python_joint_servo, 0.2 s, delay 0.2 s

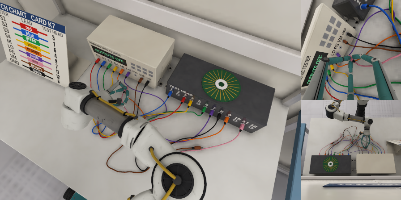R joints 109 24 -101 110 -134 80 95, 673 0 57, 78 -2 -63, -63 2 -78, 7, tips 0 -7 198, 11 5 199, -11 5 200. Torso joints 254. Base. Camera 386 -288 724, 40 21 -89, 47 -88 0
arm.servo_j([1.904, 0.425, -1.772, 1.916, -2.337, 1.404, 1.650])
arm.gripper.move(0.007)
arm.move_thumb(0.000, -0.007, 0.198)
arm.move_index(0.011, 0.005, 0.199)
arm.move_middle(-0.011, 0.005, 0.200)
torso.move(0.254)
base.move(0.000, 0.000, 0.000)

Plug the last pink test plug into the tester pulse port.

arm.servo_j([1.903, 0.433, -1.759, 1.859, -2.280, 1.365, 1.587])
arm.gripper.move(0.000)
arm.move_thumb(0.000, 0.002, 0.195)
arm.move_index(-0.006, -0.003, 0.193)
arm.move_middle(0.005, -0.003, 0.193)
